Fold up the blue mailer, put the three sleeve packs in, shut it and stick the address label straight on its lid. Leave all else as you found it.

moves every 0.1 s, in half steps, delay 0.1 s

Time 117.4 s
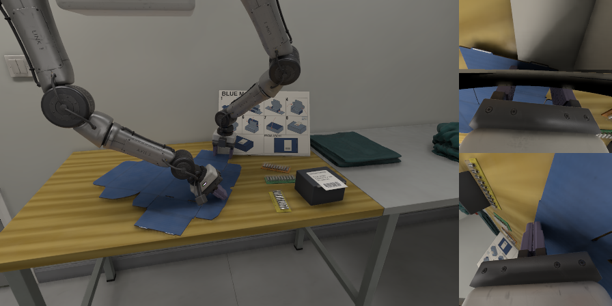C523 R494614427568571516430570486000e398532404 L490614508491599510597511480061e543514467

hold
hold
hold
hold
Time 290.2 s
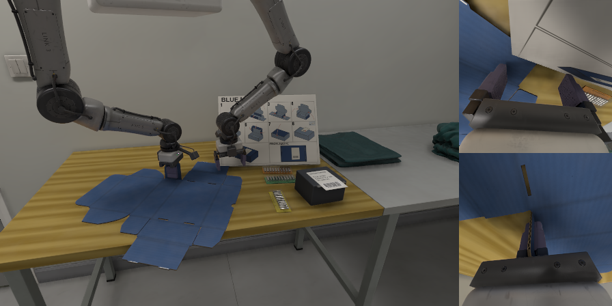C523 R445613458500600501477501403002e388530413 L499612478506599510597492525094e555512491

L496504518
L499504520
L497504520
R502504493498514501500 L497504520503496501500
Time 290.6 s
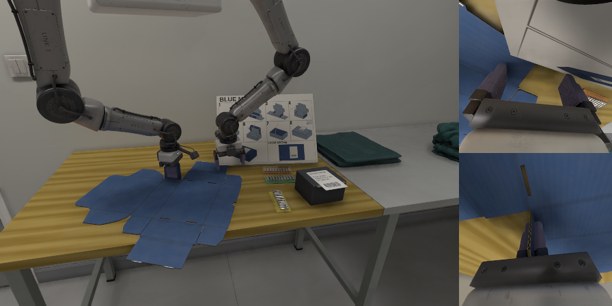C523 R444613459500600501479501402002e388530412 L498612480506599510596492525094e555512492

hold
hold
hold
L500502511
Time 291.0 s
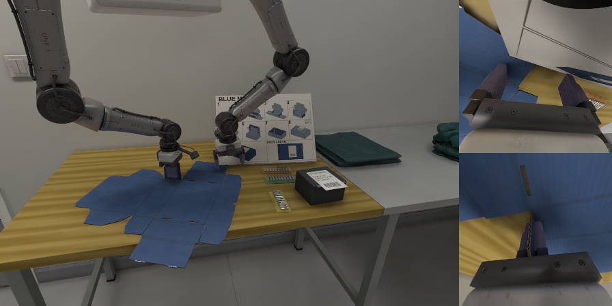C523 R444613459500600501481501402002e388530412 L498612481506599510596491526094e554512492

hold
hold
hold
hold
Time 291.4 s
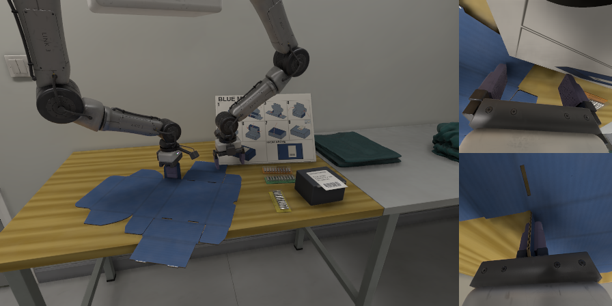C523 R444613459500600501481501402002e388530412 L498612482506599510596492526094e554512493

hold
hold
hold
hold
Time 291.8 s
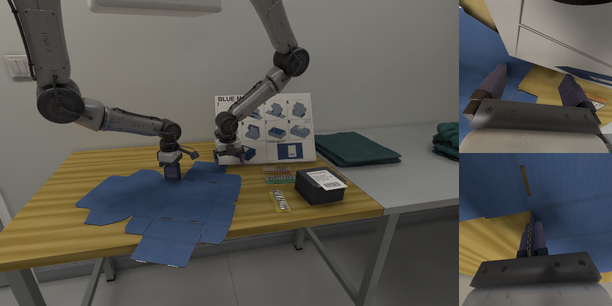C523 R444613459500600501481501402002e388530412 L498612482506599510596492526094e554512493

hold
hold
hold
hold
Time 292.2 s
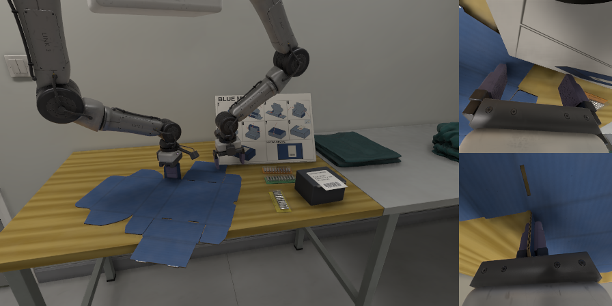C523 R444613459500600501481501402002e388530412 L498612482506599510596492526094e554512493

hold
hold
hold
hold
hold
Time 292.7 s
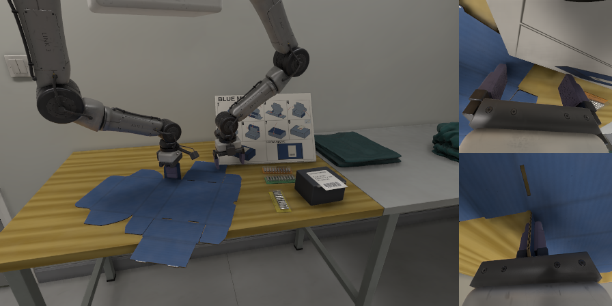C523 R444613459500600501481501402002e388530412 L498612482506599510596492526094e554512493

hold
hold
hold
hold
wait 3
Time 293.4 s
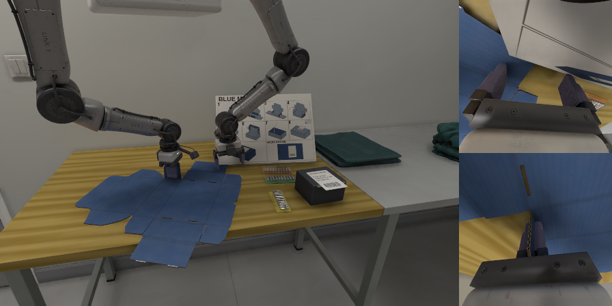C523 R444613459500600501481501402002e388530412 L498612482506599510596492526094e554512493

hold
hold
hold
hold
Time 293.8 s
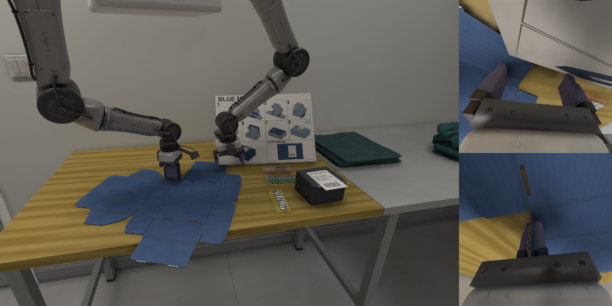C523 R444613459500600501481501402002e388530412 L498612482506599510596492526094e554512493

hold
hold
hold
hold
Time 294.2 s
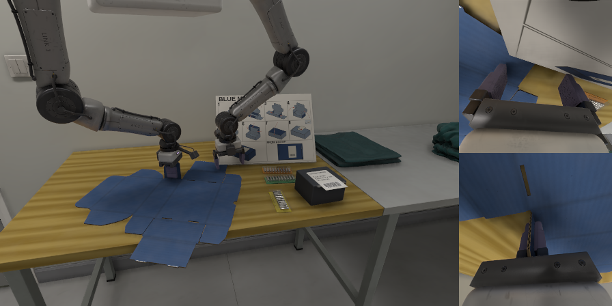C523 R444613459500600501481501402002e388530412 L498612482506599510596492526094e554512493

hold
hold
hold
hold
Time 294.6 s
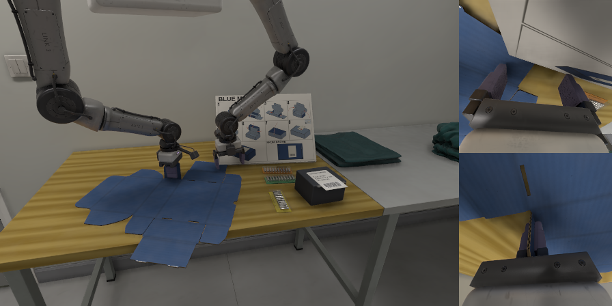C523 R444613459500600501481501402002e388530412 L498612482506599511596492526094e554512493

hold
hold
hold
hold
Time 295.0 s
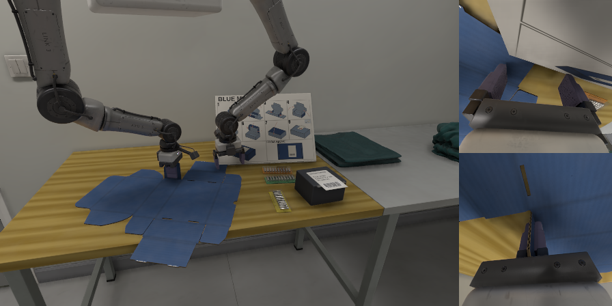C523 R444613459500600501481501402002e388530412 L498612482506599510596492526094e554512493

hold
hold
hold
R504502492498516501500 L496504512500504500500
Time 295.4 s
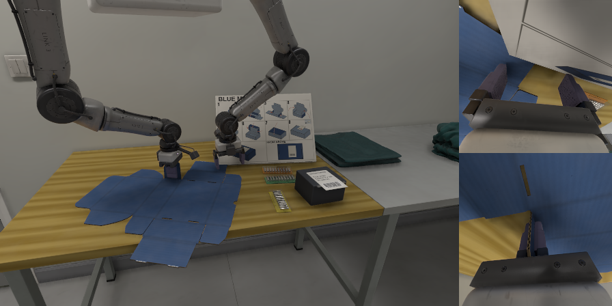C523 R444613459500600501481501402002e388530412 L498612482506599510596492526094e554512493

R502504493498514501500 L492502518500510500500
R502506495498512501500 L487502522501512502500
R502504495498510501500 L487502522503514501500
R502502495498510501500 L487502524503514501500
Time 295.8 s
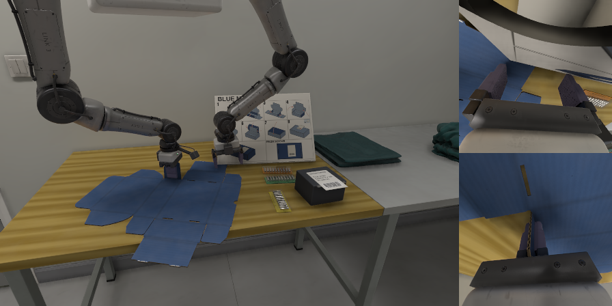C523 R444613459500600501483501402002e388530412 L496612484507599509598491517094e553513493

R501504496498510501500 L490502520501514502500
R501504497498508501500 L495502521500518500500
R501504497498508501500 L499504520502520499500
R501502497498506501500 L500504517502522499500
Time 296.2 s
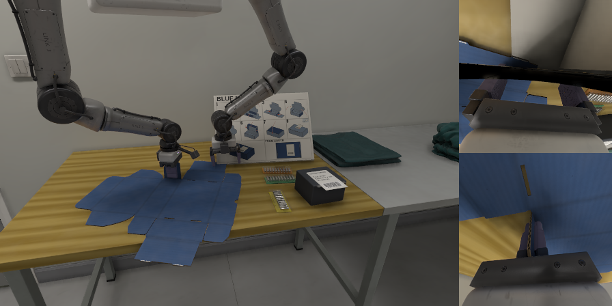C523 R444613459500600501485501401002e388530412 L494612487510599508599490502094e552514492

R501504497500506500500 L502504516502522499500
R499504496500506500500 L505502513500512500500
R495504493 L508502510
R495504491 L510502509
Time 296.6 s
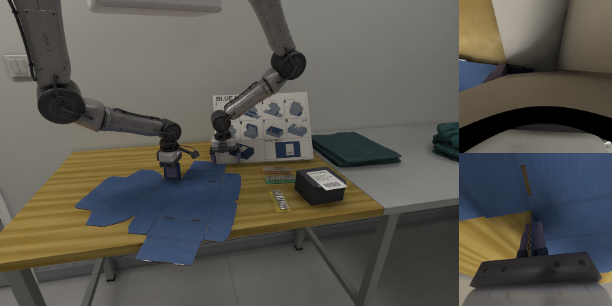C523 R444613459500600501486501401002e389530412 L495612489512599507599489490094e552514492

R491504488 L510502511
R489506487 L515502512
R486508486 L517502513
L517504513
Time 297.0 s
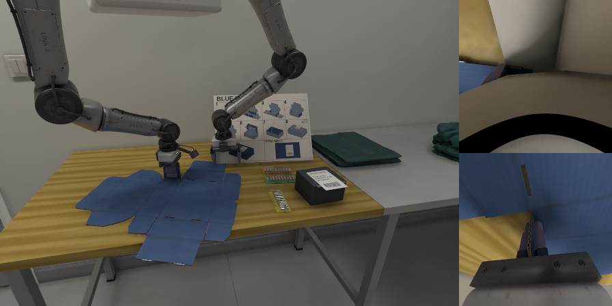C523 R444613459502600502486502401002e388530411 L495612489512599506599489490094e552513492

hold
hold
hold
hold
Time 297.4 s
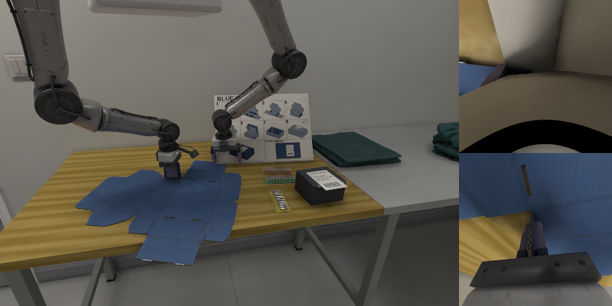C523 R444613459503600503486503401002e387530411 L496612489512599506599489489094e552513492

hold
hold
hold
R482508485 L515504512
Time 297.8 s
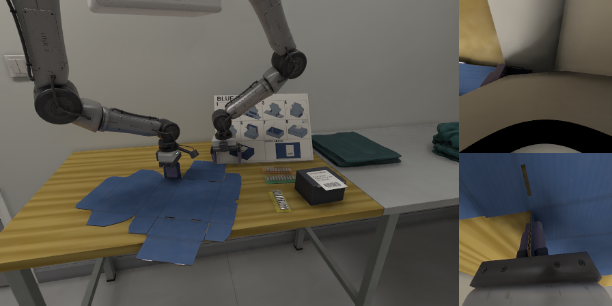C523 R444613459503600503486503401002e387530411 L496612489512599506599489489094e552513492

R481508483494506506500
L517504513
R481508483 L517504513505496502500
R479510482493506509500 L518504515
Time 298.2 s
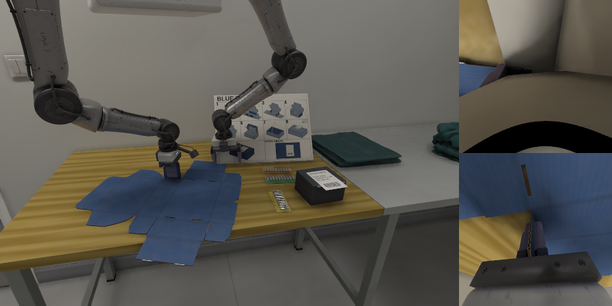C523 R444613459503600503486503401002e387530410 L496612489512599506599489489094e552513492

hold
L521504516
R476512481493506509500
hold
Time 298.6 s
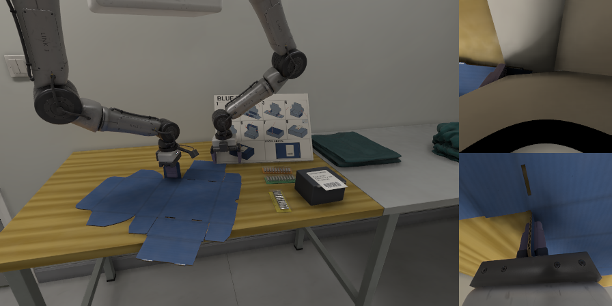C523 R444613459503600502486502401002e387530411 L496612489512599507599489489094e552513492

hold
hold
L523504515
R475512479
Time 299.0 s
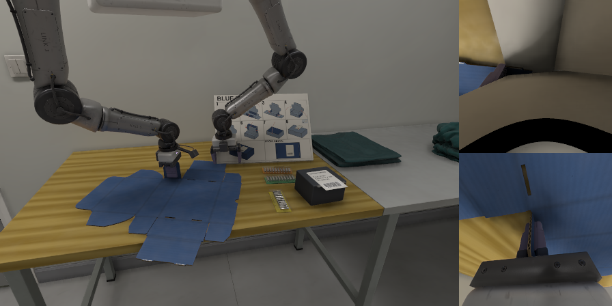C523 R444613459503600502486502401002e387530411 L496612489512599507599489489094e552513492

R475512479491506510500 L523504517
R473512478 L523504517505496502500
L526506518
R470514477493506511500 L526506518
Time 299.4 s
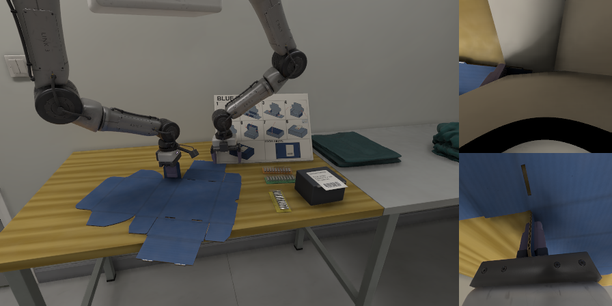C523 R444613459503600501486502401002e387530411 L496612489511599507599489489094e552513492

L526506520
R470514475490504514500
L528506520
R470514477491506512500
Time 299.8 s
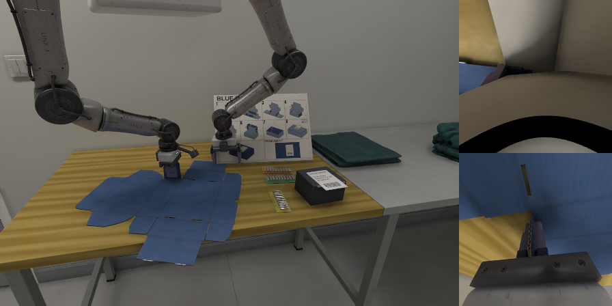C523 R444613459502600501487502401002e388530411 L495612490511599507599489490094e552513492

L528506520504496501500
hold
hold
hold
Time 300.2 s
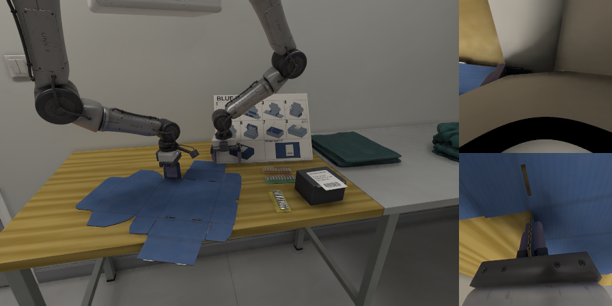C523 R444613459502600502487502401002e388530411 L496612490512599507599489490094e552513493

R468514475 L528506520505496502500
L530506519
R466514476
R465514474490506514500 L531506521
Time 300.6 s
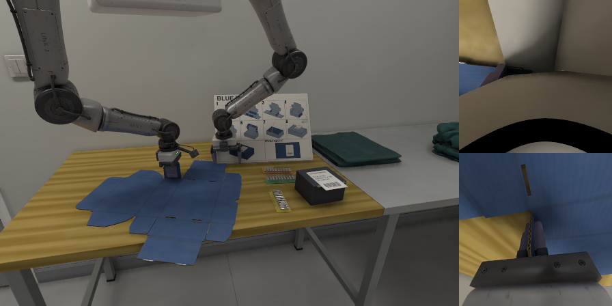C523 R444613459503600502487502401002e387530411 L496612490511599507599490490094e553513492

R465514474
R465514472490504514500 L533508522
R463514473
R461514474 L534508524
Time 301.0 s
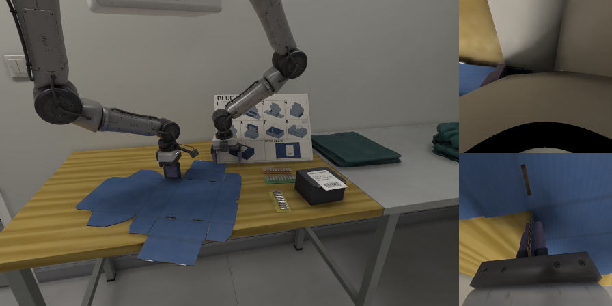C523 R444613459503600502487502401002e387530410 L496612490511599507599490490094e553513492

R461514474
L534508524504496501500
hold
hold
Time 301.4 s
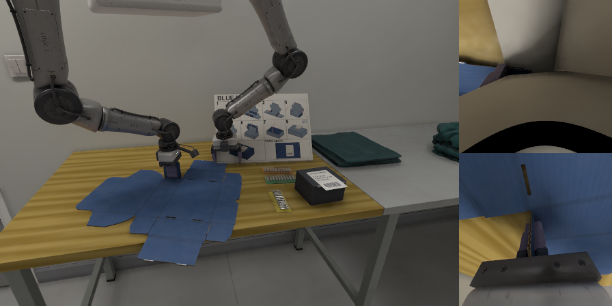C523 R444613459503600502487502401002e387530410 L496612490511599507599490490094e553513492

hold
hold
hold
hold
